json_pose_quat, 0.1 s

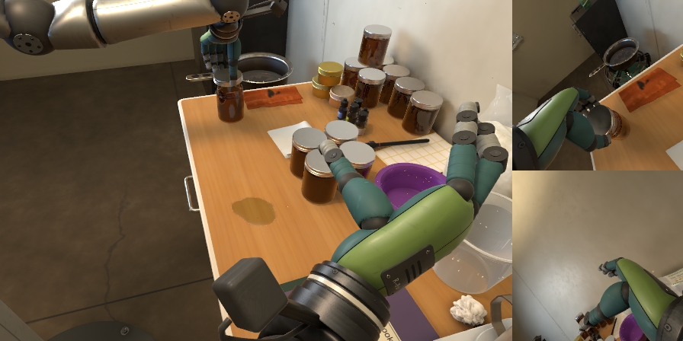R 539 -277 1000, 55 83 9, 75 -54 38, 96, tips 15 -12 123, 21 106 124, 4 106 125, -13 107 122, -28 104 102. L 623 252 800, 1 0 -100, -23 -97 0, 60, tips 15 -10 125, 21 -84 125, 4 -85 125, -13 -79 122, -27 -79 109. Camera 314 -427 1181, 36 64 -68, 87 -49 1
{"right": {"position": [0.539, -0.277, 1.000], "rotation": [0.213, -0.520, -0.429, -0.707], "gripper": 0.096, "thumb": [0.015, -0.012, 0.123], "index": [0.021, 0.106, 0.124], "middle": [0.004, 0.106, 0.125], "ring": [-0.013, 0.107, 0.122], "little": [-0.028, 0.104, 0.102]}, "left": {"position": [0.623, 0.252, 0.800], "rotation": [0.001, 0.993, -0.115, 0.005], "gripper": 0.060, "thumb": [0.015, -0.010, 0.125], "index": [0.021, -0.084, 0.125], "middle": [0.004, -0.085, 0.125], "ring": [-0.013, -0.079, 0.122], "little": [-0.027, -0.079, 0.109]}}

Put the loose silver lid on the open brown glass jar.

{"left": {"rotation": [0.000, 0.993, -0.115, 0.005], "gripper": 0.045, "thumb": [0.018, -0.050, 0.114], "index": [0.020, -0.061, 0.121], "middle": [0.004, -0.069, 0.122], "ring": [-0.013, -0.075, 0.121]}}
